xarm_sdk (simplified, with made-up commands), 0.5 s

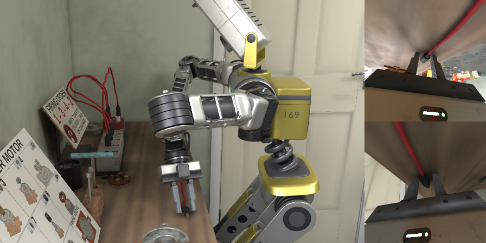R 324 -275 816, 9 -54 -84, 99 16 0, 35. L 235 280 816, -20 51 -84, -93 -37 0, 30. Base. Camera 178 1226 1351, 7 -95 -29, -100 -7 0
right.set_servo_cartesian([323.7, -275.2, 815.7, -180.0, 33.0, 99.0])
right.set_gripper_position(272)
left.set_servo_cartesian([234.7, 280.0, 815.6, 179.8, 33.2, -68.4])
left.set_gripper_position(230)
base.move(0.0, 0.0, 0.0)

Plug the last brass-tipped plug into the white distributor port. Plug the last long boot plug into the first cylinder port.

right.set_servo_cartesian([323.3, -275.6, 815.8, -179.9, 33.0, 99.1])
right.set_gripper_position(2)
left.set_servo_cartesian([234.6, 280.3, 815.6, 179.8, 33.2, -68.9])
left.set_gripper_position(0)
